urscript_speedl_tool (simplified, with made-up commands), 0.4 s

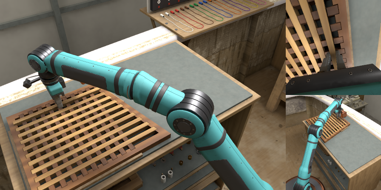R -364 740 767, 0 100 0, -55 0 83, 17. Camera 788, -1 67 74, 100 2 0

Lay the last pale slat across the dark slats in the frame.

speedl(in_tool([-0.002, 0.000, -0.007, 0.00, 0.00, 0.00]), a=5)
rq_move(190)
